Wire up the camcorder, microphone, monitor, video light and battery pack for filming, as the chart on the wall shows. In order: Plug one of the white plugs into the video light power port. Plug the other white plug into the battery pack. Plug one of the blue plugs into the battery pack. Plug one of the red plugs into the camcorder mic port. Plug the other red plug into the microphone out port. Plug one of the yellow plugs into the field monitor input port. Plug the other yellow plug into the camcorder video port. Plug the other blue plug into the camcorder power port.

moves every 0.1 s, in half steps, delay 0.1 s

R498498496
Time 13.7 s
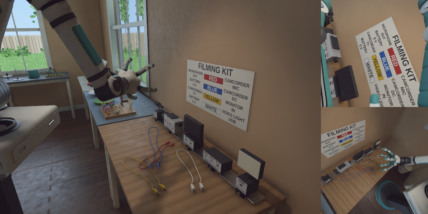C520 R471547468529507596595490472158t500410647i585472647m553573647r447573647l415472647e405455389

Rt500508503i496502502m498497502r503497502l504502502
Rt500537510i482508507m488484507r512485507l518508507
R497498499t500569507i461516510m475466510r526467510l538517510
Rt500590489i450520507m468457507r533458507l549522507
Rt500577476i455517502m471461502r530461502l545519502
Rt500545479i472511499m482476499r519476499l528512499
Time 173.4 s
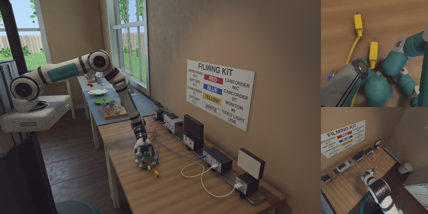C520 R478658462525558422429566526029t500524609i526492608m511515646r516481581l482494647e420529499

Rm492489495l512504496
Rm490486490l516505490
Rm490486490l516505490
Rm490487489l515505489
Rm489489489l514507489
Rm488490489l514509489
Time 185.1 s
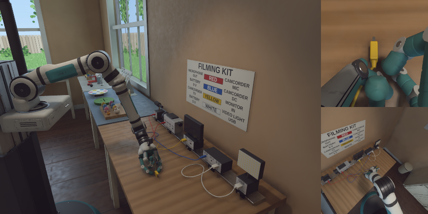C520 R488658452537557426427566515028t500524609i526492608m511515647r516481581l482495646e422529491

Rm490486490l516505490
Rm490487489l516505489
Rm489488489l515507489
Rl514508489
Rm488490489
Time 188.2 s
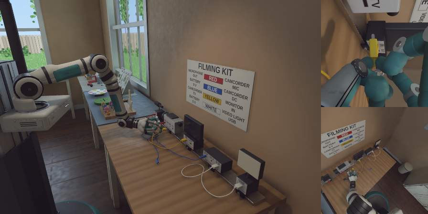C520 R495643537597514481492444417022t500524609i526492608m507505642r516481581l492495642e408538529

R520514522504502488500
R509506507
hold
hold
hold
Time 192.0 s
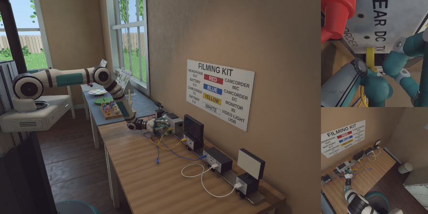C520 R508646547598504479485445418030t500524609i526492608m510518642r516481580l481496639e409553531

Rl490488506
Rl492491505
Rl493495505
R496508502l496498503
R487504505l498501501
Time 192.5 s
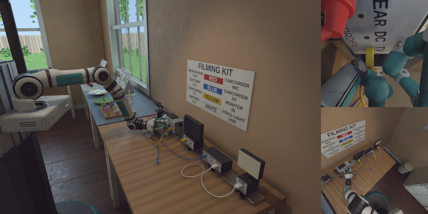C520 R508646547598505479485444418030t500524609i526492608m510518642r516481580l477494644e409553531

R475494508l502502497
R462472507l503503496
R455448501505502496500m500499501l504502496
R455432486512508497500m500498503l504500501
R458434465523516499500m499496502l505499502
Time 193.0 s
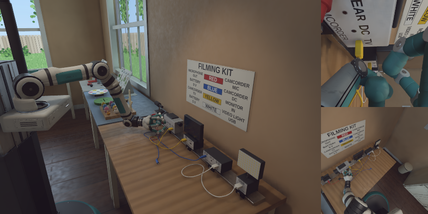C520 R500639548598503478484447417030t500524609i526492608m510518643r516481580l480497641e406546534

R468458448539528499500m500497502l505499502
R479488433553538498500m500498502l502499502
R486506428558544494500l500499503
R486512428557546492500l499499503
R487512432554546489500l499499502
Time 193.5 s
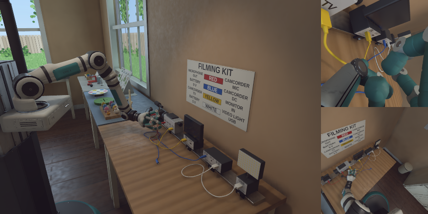C520 R493634532587515454456485411028t500524609i526492608m510515646r516481581l483495645e404533533

R488510434552548485500
R488510434552548483500
R489510435549548482500
R489510435546550481500
R490510439546552479500
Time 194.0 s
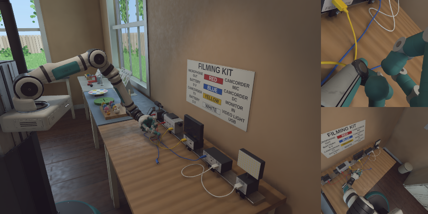C520 R489638514565532431424532444028t500524609i526492608m510515646r516481581l482494647e407529528

R490510439545552477500
R490512439542552476500
R490512439538554476500
R492516438535554475500
R496530441528546480500
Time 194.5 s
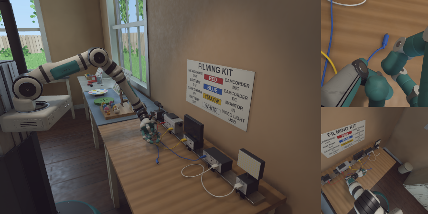C520 R486643497536551422422562504028t500524609i526492608m510515646r516481581l482494647e412527519

R500540446522536485500
R502538462511520491500
R502528480
R501514491
hold
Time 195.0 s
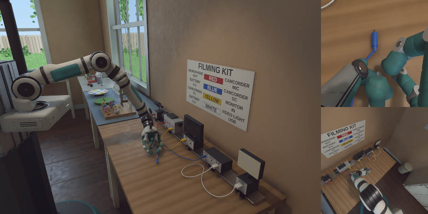C520 R486652487524558422432567529028t500524609i526492608m510515646r516481581l482494647e417532512

hold
hold
R502498488
R505500476
R509504459499502503500
R512508450
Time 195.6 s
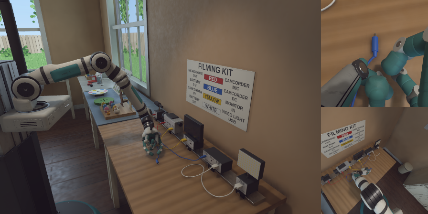C520 R487652483524558422432567528028t500524609i526492608m510515646r516481581l482494647e418532510

R511512457
R506516472500500500500
R503518486
R500516494
R499510498500500500500
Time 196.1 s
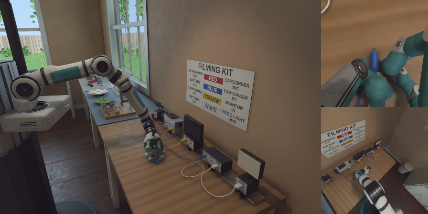C520 R489657475523558421431566529028t500524609i526492608m510515646r516481581l482494647e420536506

hold
hold
Rm495493499l508503499
hold
Rm495494499l508503499
Rm495494499l508503499
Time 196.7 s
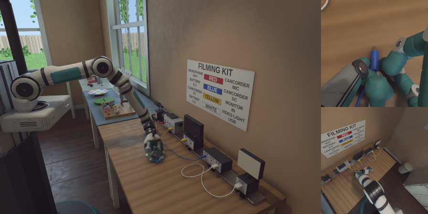C520 R489658475523558421431566529025t500524609i526492608m508511646r516481581l487496647e421537506

Rm494494499
Rl508504498
Rm491493496l510506496
Rm490493494l510508493
Rm490497495l506507495
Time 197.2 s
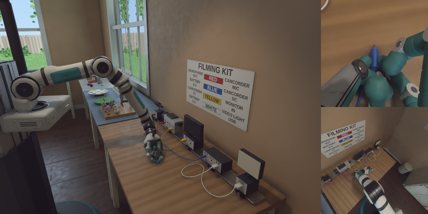C520 R489658475523557421431566529024t500524609i526492608m508508649r516481581l489495649e421537506

Rm492501496l501507497
hold
hold
R497492499
R497482499
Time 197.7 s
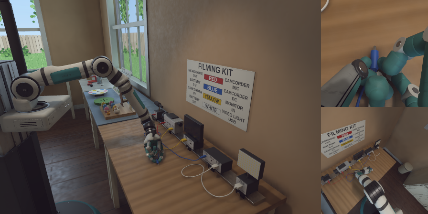C520 R489657475523557421431566529025t500524609i526492608m506511648r516481581l487497649e421537506

R497476499m500495498l506499496
R497472497m502490496l509496495
R494464496m502487495l511494494
R492458497498498501500m498487494l511497494
R493458505496486500500m493490494l510503494
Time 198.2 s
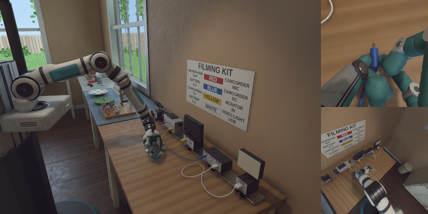C520 R489650475523557421431566528024t500524609i526492608m511505646r516481581l492491646e419531505

R495464515491472499500m488496495l507510496
R499472529487456499500
R503482540487442499500
R504488548491434499500m495506500l500508499
R506492552494432500500m493508500l501510498
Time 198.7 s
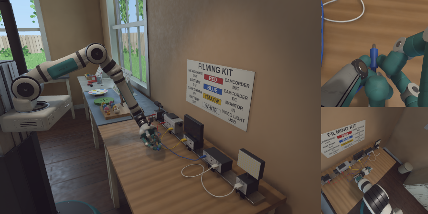C520 R490642483552550431427568494023t500524609i526492608m508506647r516481581l489494648e414521508

R510494556499432503500m492508499l503511497
R513494557503432503500m492502498l506508495
R513492557506434504500m494493496l510503494
R513494557509436505500m497484494l513498493
R514494557509438505500l500493501
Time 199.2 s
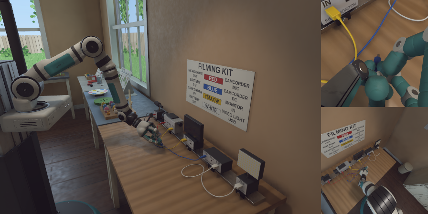C520 R494641501582552475443566452025t500524609i526492608m501513647r516481581l492503644e411513505

R517496558509440505500l497495503
R521498556507444506500
R516498534503464503500
hold
hold
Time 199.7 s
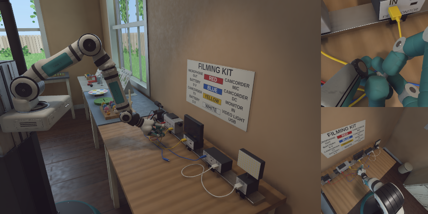C520 R498641515582556514465567434019t500524609i526492608m502503643r516481581l490496647e412510497

R497498499500500500500m503504503l496499500
Rm505507501l492498501
R499498498l492498500
Rm505507501l496499499
Rm505507502
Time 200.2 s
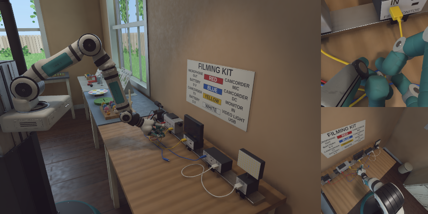C520 R498641515581556514465567434023t500524609i526492608m506508644r516481581l483494647e412510497

hold
hold
hold
hold
R495500489500506500500
R493504477500516500500
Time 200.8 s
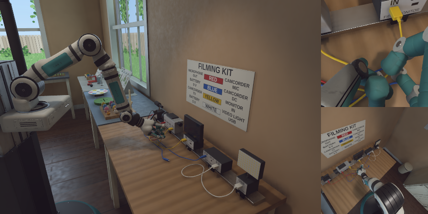C520 R498641515581556514465567434028t500524609i526492608m510514646r516481581l483494646e412510497

R490510459501530502500
R485518441501544502500
R481522428500554500500
R481522421500560500500
R482522423500560500500
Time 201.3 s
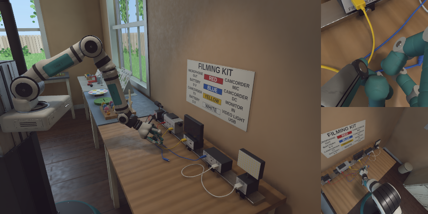C520 R495645502581557488446567449028t500524609i526492608m510514646r516481581l483494646e413513500

R483520431498554501500
R489514451498540501500
R492508471500524500500
R494502485500512500500
hold
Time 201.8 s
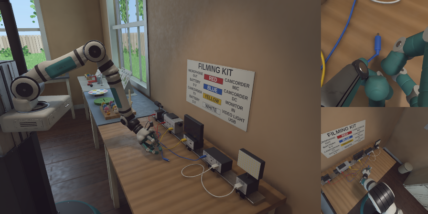C520 R491650486570557457430566475028t500524609i526492608m510514646r516481581l483494646e415518502

hold
R499498498
R501498497
R508502493
R516506485
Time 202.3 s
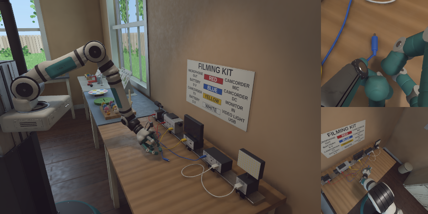C520 R492650485569557455429566476028t500524609i526492608m510514646r516481581l483494646e415518502

R530512477500502500500
R541516473
R533520476
R519520484
R508520493
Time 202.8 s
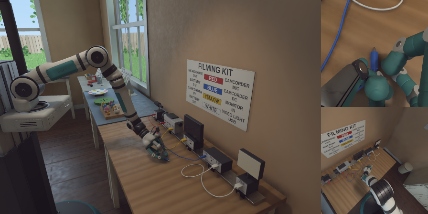C520 R500655480568557455429566477028t500524609i526492608m510514646r516481581l483494646e419524498

R503518497
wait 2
Rm500502501l498501501
Rm500503502
Rm494494499l508504499
Rm493495499l507504499
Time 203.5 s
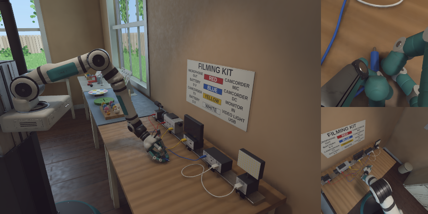C520 R501658479568557455429566477028t500524609i526492608m511514647r516481581l483494646e420528498

Rm493495499l507504499
Rm493495499l508503499
Rm493495499
Rm493494498l507504499
Rm491493496l510506496
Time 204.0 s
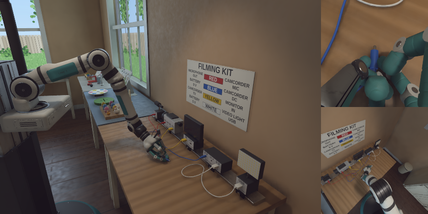C520 R501658479568557455429566477024t500524609i526492608m507509649r516481581l488495649e420528498

Rm491493494l512508493
Rm493497496l509509493
hold
hold
hold
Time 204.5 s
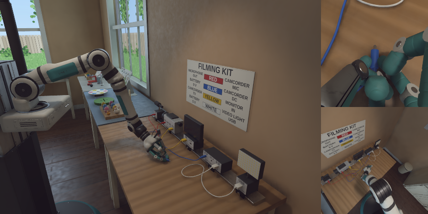C520 R501658479568557455429566477024t500524609i526492608m508509649r516481581l489496648e420528498

R497492497
R497482499
R499472509500492500500
R498470522500484500500
R498474533500476500500
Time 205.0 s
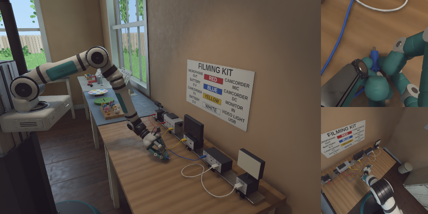C520 R501654481570557457430566474025t500524609i526492608m507511649r516481581l489498648e419525498

R500478543500470500500
R501482549500466500500
R501488551502464499500
R503492550502464499500
R502494549500464500500
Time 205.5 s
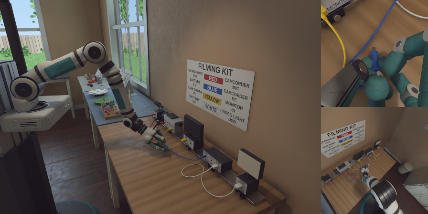C520 R502650495579557480441566454025t500524609i526492608m507512650r516481581l489498648e417519498

R503496550500464500500
R506498552502464499500
R508498553502464499500
R512498551503464501500
R518500551503468501500
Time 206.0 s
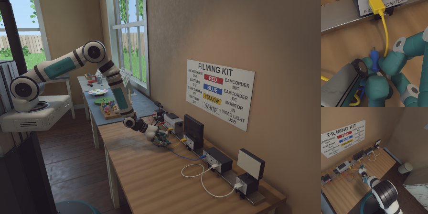C520 R504649510582557507459566437026t500524609i526492608m507512650r516481581l489498648e417518497

R526502548502474499500
R530502548500478500500
R535502544500482500500
R538502536500488500500
R541502527502494499500
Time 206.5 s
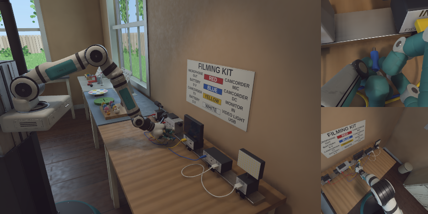C520 R512651524578558524473566430026t500524609i526492608m507512650r516481581l489498648e419522497

R543502521
R545504516500498500500
R537502511
R526500507
R514498503
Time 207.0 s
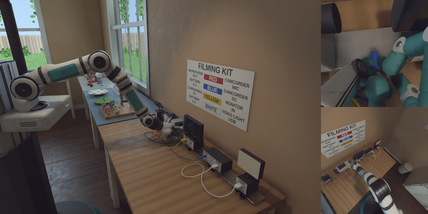C520 R524652529577558526475566429025t500524609i526492608m507512650r516481581l489498648e421530498

hold
hold
hold
R496496500503508492500
R492498501506514487500
R490504502504512490500
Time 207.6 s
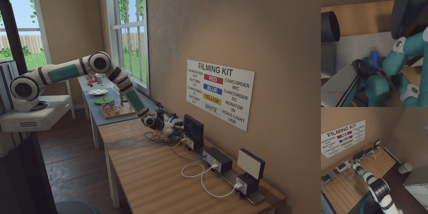C520 R525652530579556525475567430026t500524609i526492608m507512650r516481581l489498648e421531499

R491508499503508492500
R495506498
hold
hold
hold
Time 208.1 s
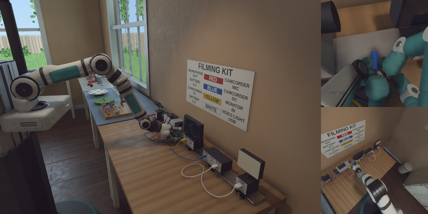C520 R524653530584550521474570434025t500524609i526492608m507512650r516481581l489498648e421534502

Rm502502500l493498501
Rm503504501l492497501
Rm503505501l492497501
Rm502503500l493498500
Rm501501498l498499499
Rm502501498l499499499
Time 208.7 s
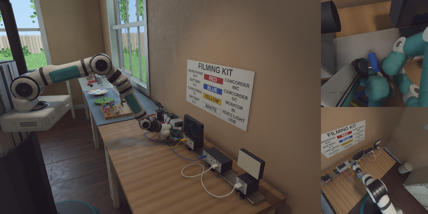C520 R524653530584551521474570434029t500524609i526492608m510516650r516481581l481495648e421534502

Rm502501498
Rl500499499
Rm501500499
hold
hold
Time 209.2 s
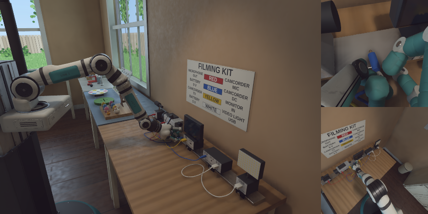C520 R524653530584551521474570434030t500524609i526492608m512516647r516481581l481495647e421534502

R496498495498494501500
R493498492497484503500
R492498490498474505500
R491500489497470508500
R491500489497474508500
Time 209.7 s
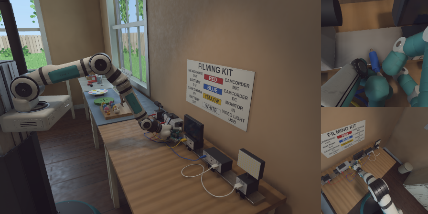C520 R523654529580553529480569430030t500524609i526492608m512516647r516481581l481494647e422533498

R494498491496480506500
R496498495499488503500
hold
hold
hold
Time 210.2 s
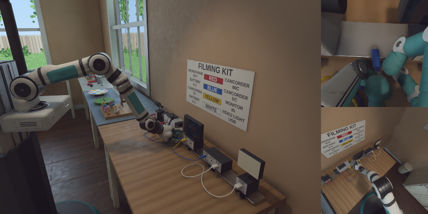C520 R521654528572557540489566426030t500524609i526492608m512516647r516481581l481494647e423532493

Rt500496511
hold
Rt500496510
hold
hold
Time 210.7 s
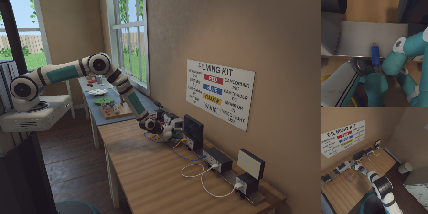C520 R521654528572557540489566426026t500519621i526492608m512516647r515481585l481494647e423532493

Rt500501498
hold
hold
Rt500501499
hold
